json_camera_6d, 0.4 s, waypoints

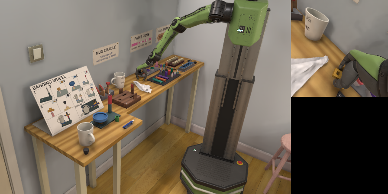R -35 -148 2123, -4 88 47, -93 -21 31, 24, tips 15 19 124, 15 74 125, 7 43 74, -10 40 66. Base. Camera 892, 5 -88 -47
{"arm": {"position": [-0.035, -0.148, 2.123], "rotation": [-0.375, 0.426, -0.824, -0.926, -0.210, 0.313], "gripper": 0.024, "thumb": [0.015, 0.019, 0.124], "index": [0.015, 0.074, 0.125], "middle": [0.007, 0.043, 0.074], "ring": [-0.010, 0.040, 0.066]}, "base": [0.000, 0.000, 0.000]}

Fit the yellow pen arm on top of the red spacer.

{"arm": {"position": [-0.036, -0.144, 2.126], "rotation": [-0.375, 0.424, -0.825, -0.926, -0.212, 0.312], "gripper": 0.020, "thumb": [0.015, 0.023, 0.124], "index": [0.015, 0.070, 0.125], "middle": [0.007, 0.043, 0.074], "ring": [-0.010, 0.040, 0.066]}, "base": [0.000, 0.000, 0.000]}
